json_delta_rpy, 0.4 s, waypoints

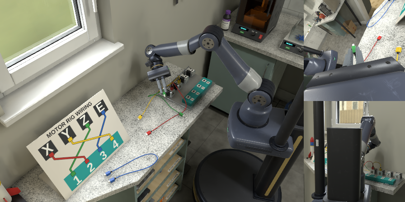R 531 51 180, -43 77 -48, 89 28 -36, 11. Base. Camera 340 1107 1180, 16 -69 -71, -97 -23 0

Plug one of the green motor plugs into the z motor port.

{"arm": {"position": {"x": 31.0, "y": -55.6, "z": 11.2}, "rotation": {"roll": -6.9, "pitch": 17.7, "yaw": -25.1}, "grip": 0.00}, "base": {"forward": 0.0, "left": 0.1, "turn_left": 0.0}}
